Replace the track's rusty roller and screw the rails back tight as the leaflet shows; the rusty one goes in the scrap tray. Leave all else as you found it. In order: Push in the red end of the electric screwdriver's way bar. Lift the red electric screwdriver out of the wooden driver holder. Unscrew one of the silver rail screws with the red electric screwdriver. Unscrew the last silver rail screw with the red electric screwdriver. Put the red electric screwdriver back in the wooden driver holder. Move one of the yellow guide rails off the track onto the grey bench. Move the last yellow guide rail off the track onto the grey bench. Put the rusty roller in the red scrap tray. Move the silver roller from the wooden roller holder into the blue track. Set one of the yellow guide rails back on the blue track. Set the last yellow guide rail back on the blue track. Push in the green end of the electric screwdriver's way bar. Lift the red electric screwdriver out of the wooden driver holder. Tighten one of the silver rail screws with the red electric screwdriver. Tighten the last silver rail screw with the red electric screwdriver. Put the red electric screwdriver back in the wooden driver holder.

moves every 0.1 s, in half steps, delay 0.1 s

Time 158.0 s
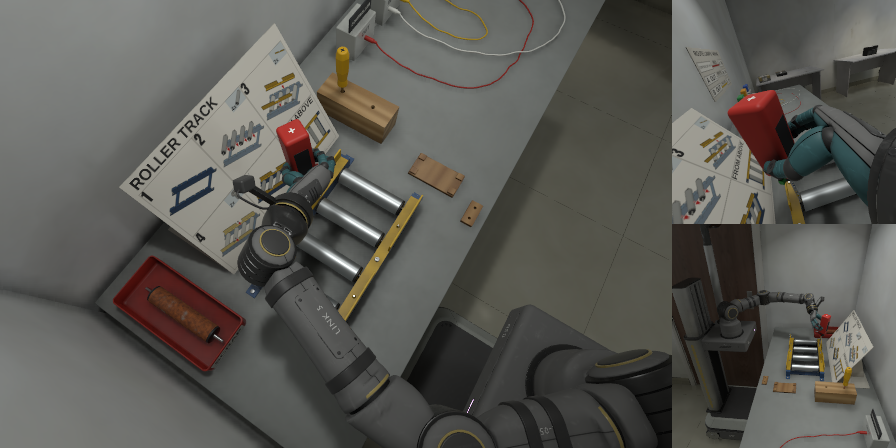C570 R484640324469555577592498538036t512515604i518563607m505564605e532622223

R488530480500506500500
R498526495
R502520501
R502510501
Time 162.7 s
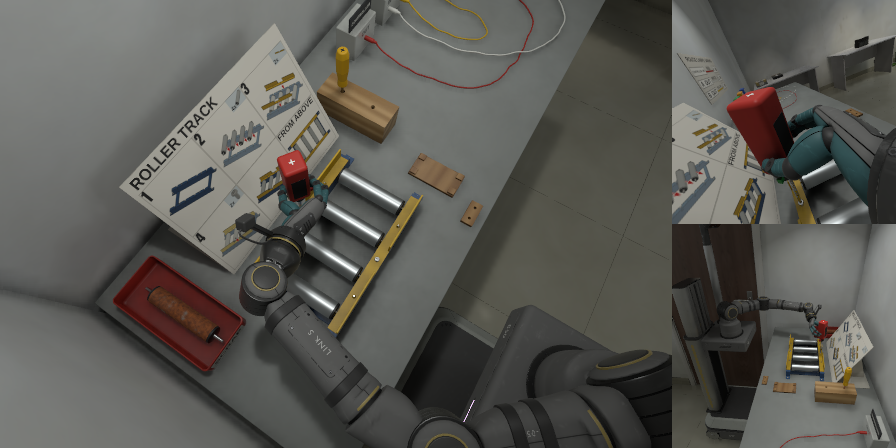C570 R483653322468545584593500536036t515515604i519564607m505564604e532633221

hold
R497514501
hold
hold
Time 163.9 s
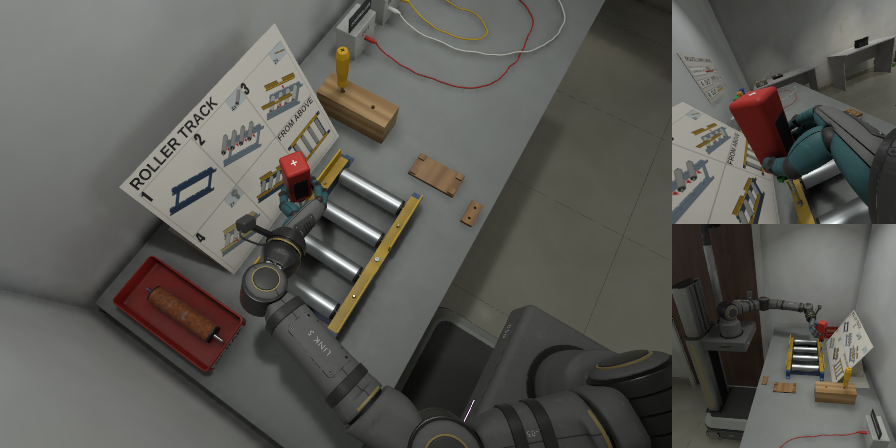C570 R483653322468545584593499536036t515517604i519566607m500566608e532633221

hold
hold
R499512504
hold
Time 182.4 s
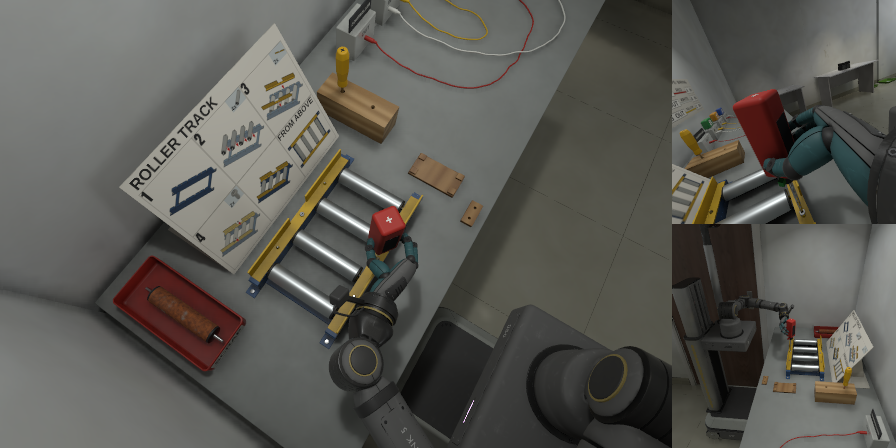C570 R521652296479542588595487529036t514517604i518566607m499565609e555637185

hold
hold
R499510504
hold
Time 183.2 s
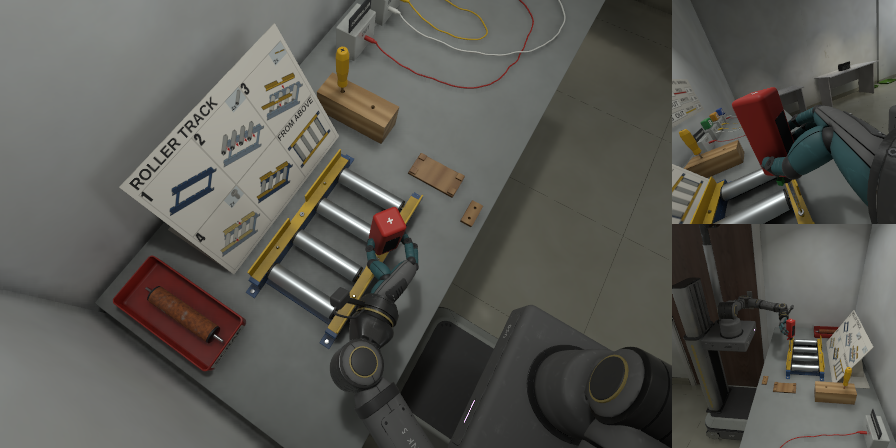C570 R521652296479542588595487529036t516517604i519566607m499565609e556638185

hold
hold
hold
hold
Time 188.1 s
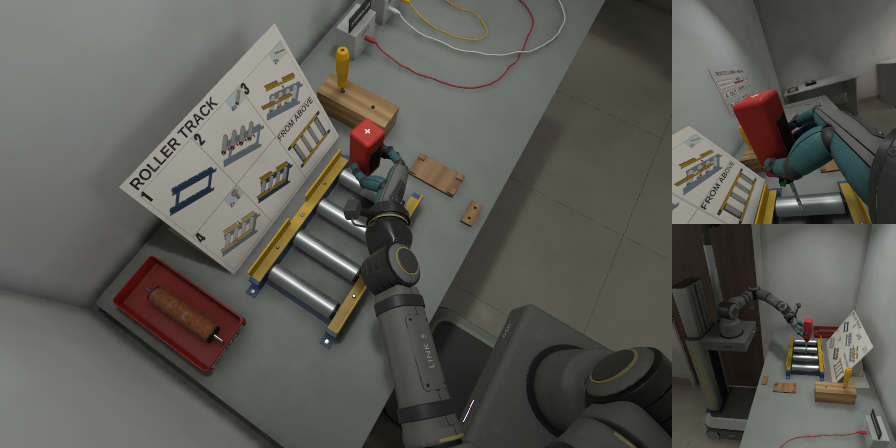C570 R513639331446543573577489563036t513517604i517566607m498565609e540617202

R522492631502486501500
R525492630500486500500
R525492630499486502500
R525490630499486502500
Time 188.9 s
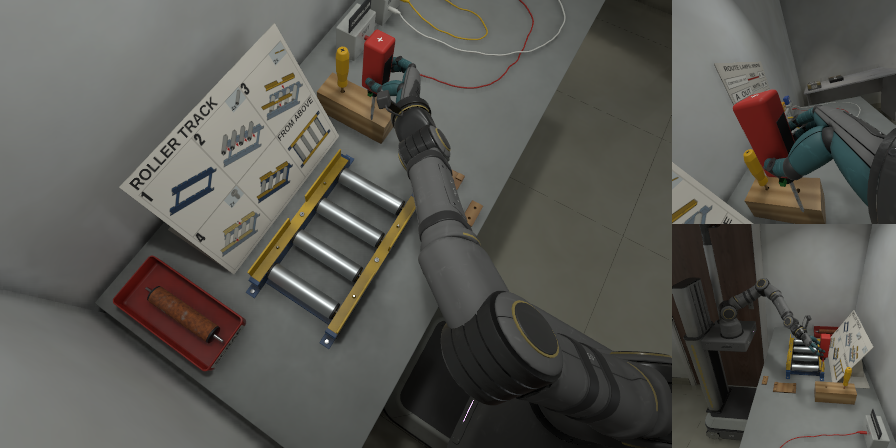C570 R521638375436542564566489574036t513517604i517566607m498565609e540595249

R516502575499492502500
R510514547
R506522524e503522527
R502524507e494522510
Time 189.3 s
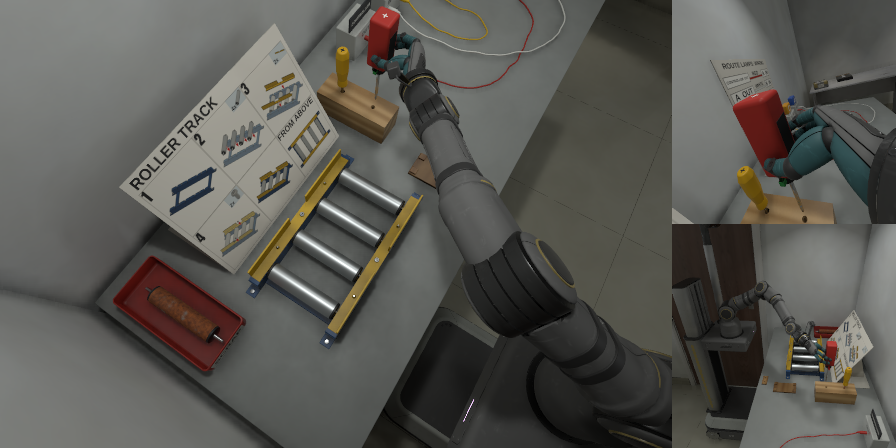C570 R524639387433542561563489577036t513517604i517566607m498565609e547595265

R499516502
R500508500
R500502500
hold
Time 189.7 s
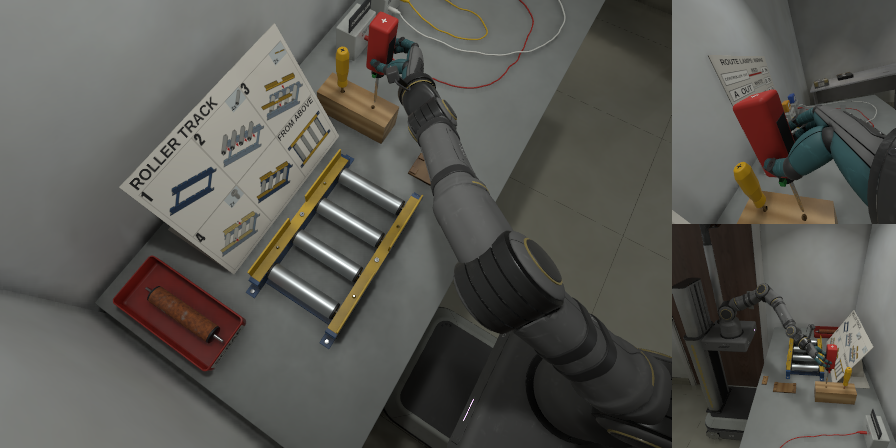C570 R523642388433542561563489577036t513517604i517566607m498565609e546598266

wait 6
R501498498
hold
hold
hold
R498508499
R496520499
R496526500
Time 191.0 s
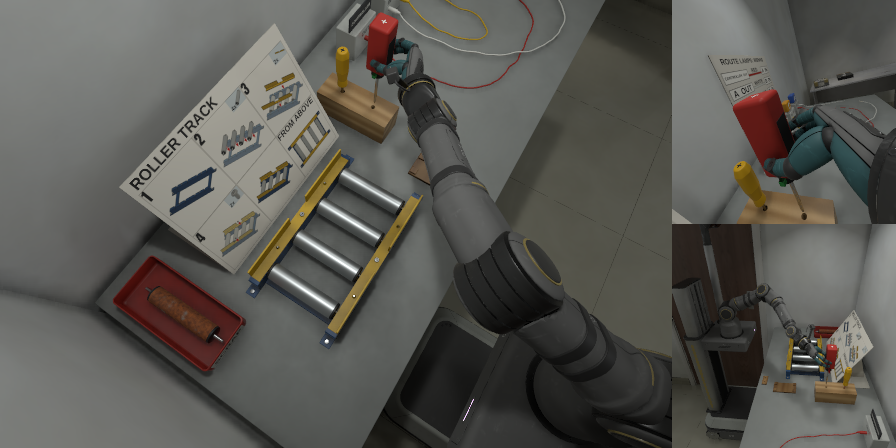C570 R523642387433542561563489577036t513517604i517566607m498565609e546598266

R498526499
R500522500
R500520500
R500512500
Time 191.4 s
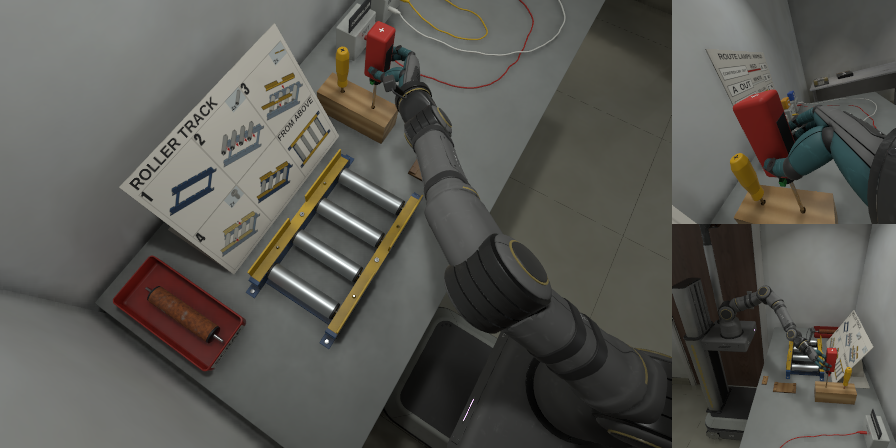C570 R523647387433542561563489577036t513517604i517566607m498565609e544602266

hold
hold
hold
R503514499
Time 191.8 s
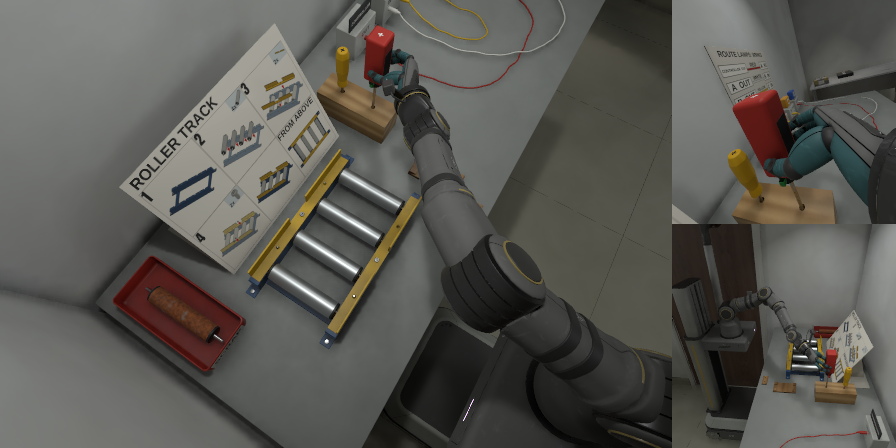C570 R523649388433542561563489577036t513517604i517566607m498565609e544603267

R503532499
R503550499
R503556499501498503500
R505552498
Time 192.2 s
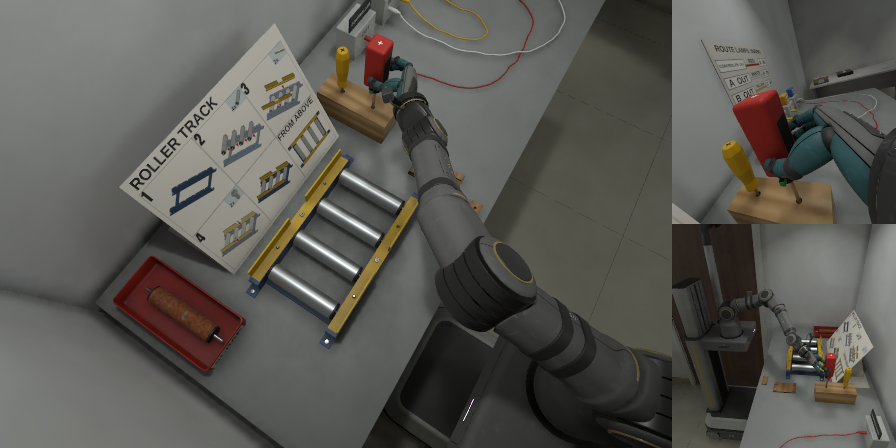C570 R523655387433542561563489577036t513517604i517566607m498565609e543606267

R505544498
R504528500
hold
hold
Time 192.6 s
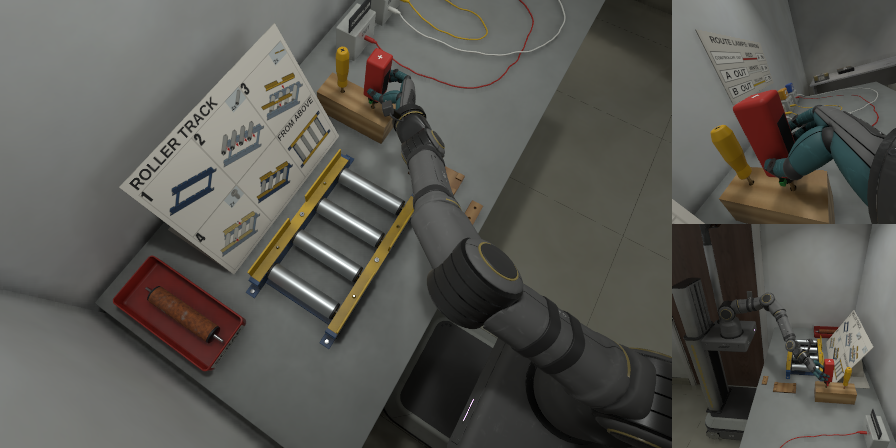C570 R523662387432541560562489578036t513517604i517566607m498565609e542612269

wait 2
R500498500t501512497i500492499m501494499
Rt501500500i500499500m500499500
Rt500499500i500501500m500501500
Rt500499500i500502500m500502500
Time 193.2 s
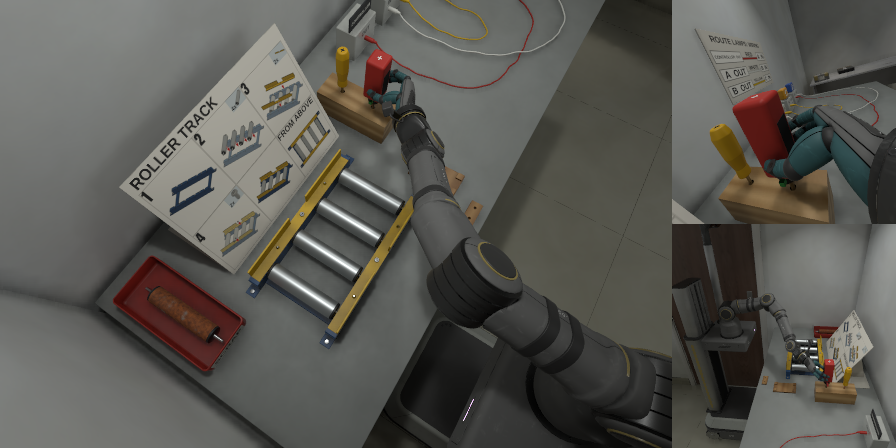C570 R523662387432541560562489578038t512515604i517566607m498566609e542612269

Rt500499500i500503500m500503500
Rt501498500i500503500m500503500
Rt501493500i500505499m502508497
Rt500488500i500507498m503509496
Rt500486500i500509499m504510497
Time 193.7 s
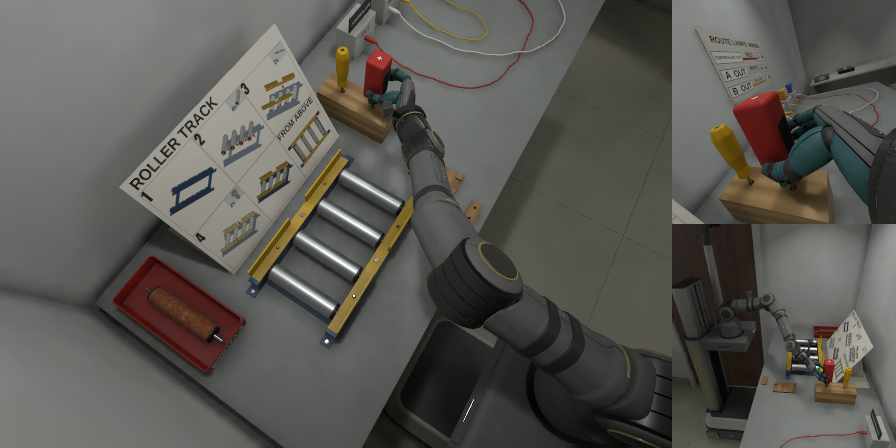C570 R523662387432541560562489578049t513510604i517572606m499572608e542612269

Rt500491500
Rt500497500i500503500m502502500
Rm501500500
hold
hold
R500498500
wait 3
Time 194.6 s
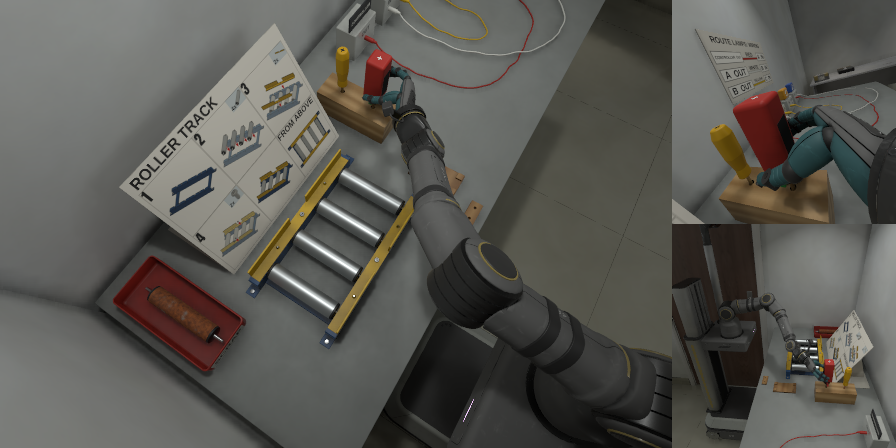C570 R523662387432541560562489578066t512500604i517579605m503579606e542612269

R508498495
R525498486e496490488
R548492471e498472482
R567484459e503454480
R582474448
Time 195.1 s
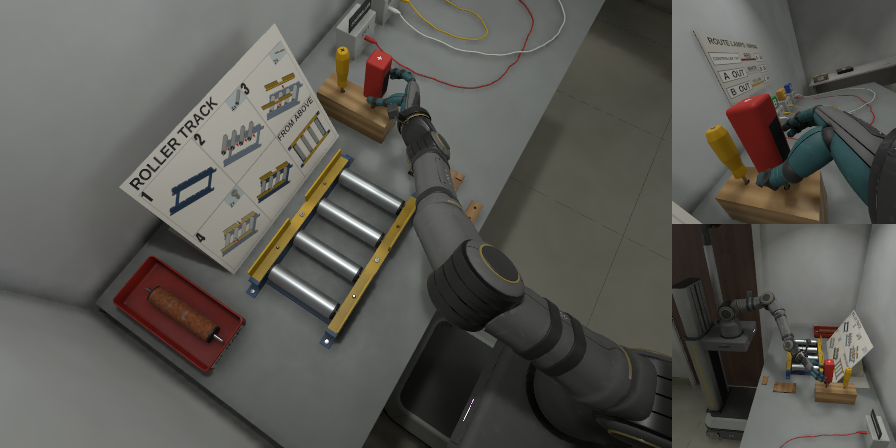C570 R527662385432541560562489578066t512500604i517579605m503579606e541610267

R590462445
R590456445
R585454447
R573460455e525442480
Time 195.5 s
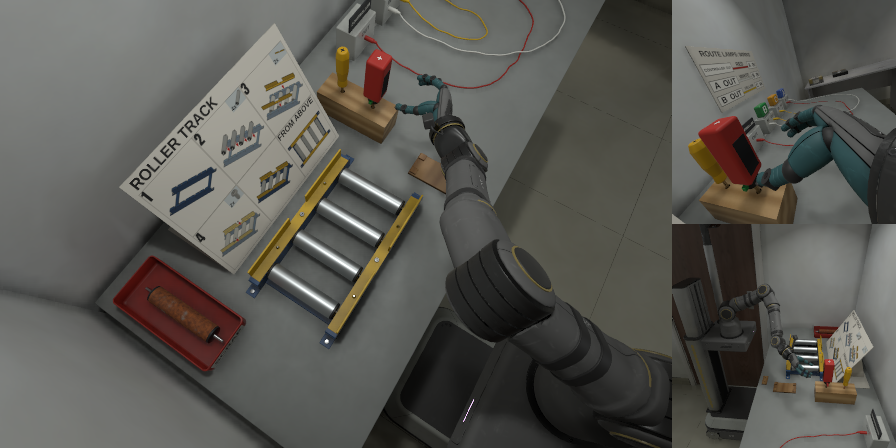C570 R543655375432541561562489577066t512500604i517579605m503579606e546595263

R556468466e522458483
R538480478
R520490488
hold
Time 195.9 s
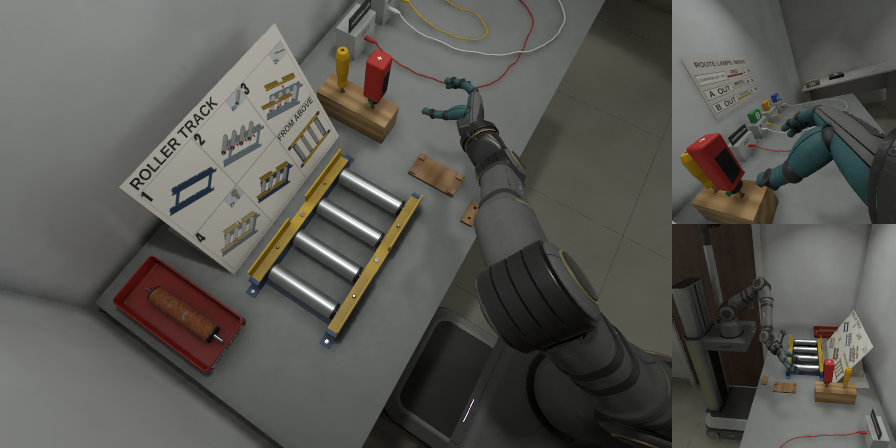C570 R552650369432541561562489577066t512500604i517579605m503579606e548589261

hold
hold
hold
hold
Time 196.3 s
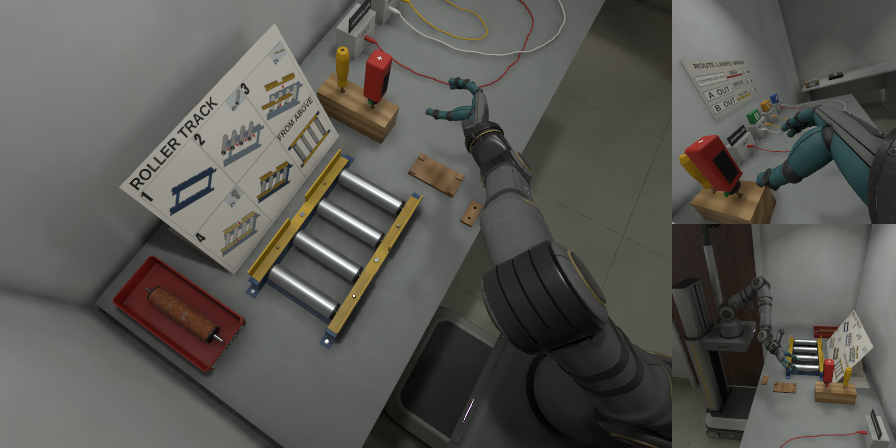C570 R553650368432541560562489578066t512500604i517579605m503579606e549589261

R499500502
hold
R499500502
hold
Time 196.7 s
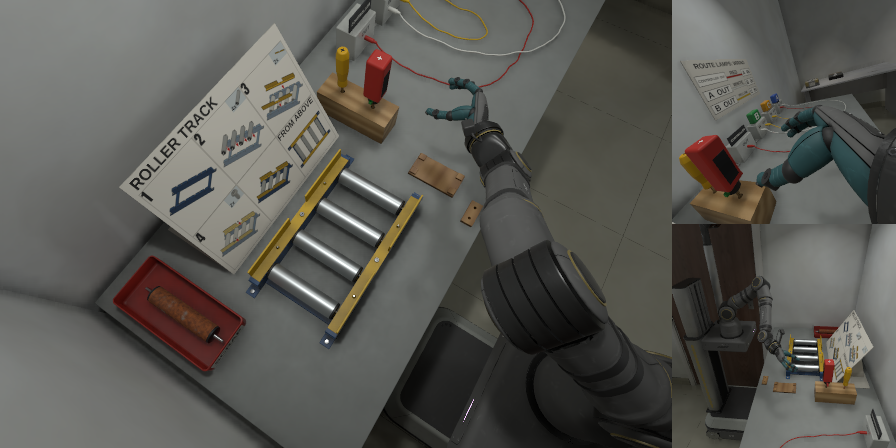C570 R553650368432541560562489578066t512500604i517579605m503579606e549589261

hold
hold
hold
hold
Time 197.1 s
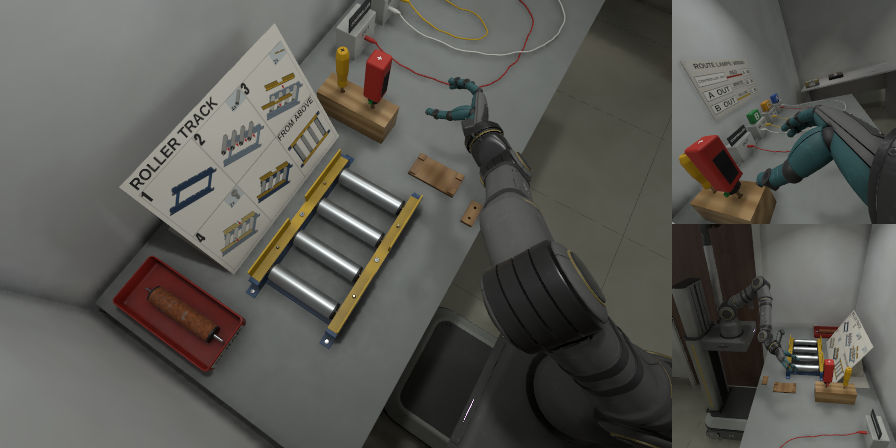C570 R553650368432541560562489578066t512500604i517579605m503579606e549589261

done
